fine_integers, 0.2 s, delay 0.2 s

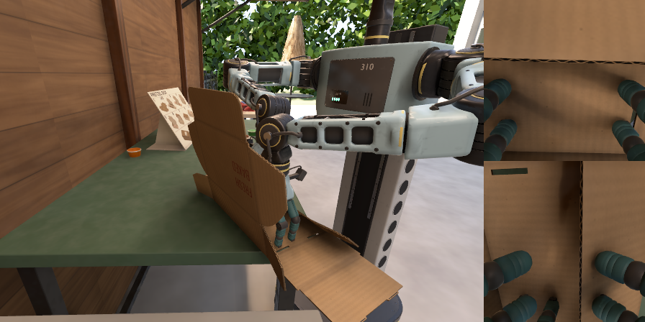R 431 -22 825, 17 0 -99, -99 3 -17, 40, tips 19 -29 113, 19 27 112, -19 28 112, -19 -28 113. L 471 94 796, 0 0 -100, -1 100 0, 81, tips 19 48 131, 19 -49 131, -19 -48 131, -19 49 131. Base. Camera 760 442 1122, -48 -80 -35, -86 51 1
43141,-2198,82460,-21061,21613,-1791,3986,1891,-2861,11278,1857,2745,11172,-1857,2788,11199,-1857,-2836,11272,47126,9375,79635,-211,31397,-34,8074,1856,4844,13093,1857,-4850,13115,-1857,-4804,13109,-1857,4866,13083,0,0,0

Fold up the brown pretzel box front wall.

44178,-2490,81302,-21015,21625,-1919,4084,1872,-2908,11288,1857,2859,11285,-1857,2726,11189,-1857,-2847,11297,46835,9539,78690,-190,31448,3,6574,1959,4891,13168,1857,-4397,13173,-1857,-4753,13172,-1857,4827,13090,-2,-7,3
